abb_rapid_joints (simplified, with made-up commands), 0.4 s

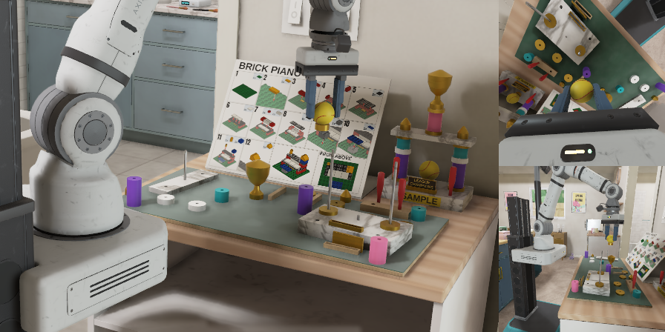R joints 17 22 100 1 57 -69, 558 -151 224, 1 0 -100, -79 62 0, 42. Torso joints 485. Base. Camera -814 -917 568, 79 54 -28, 57 -82 5
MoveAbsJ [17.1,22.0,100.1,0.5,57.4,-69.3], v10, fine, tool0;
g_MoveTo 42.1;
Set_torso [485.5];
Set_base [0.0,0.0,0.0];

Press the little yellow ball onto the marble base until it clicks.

MoveAbsJ [26.0,24.2,99.6,0.4,56.0,-94.7], v300, fine, tool0;
g_MoveTo 33.8;
Set_base [0.1,0.0,0.0];
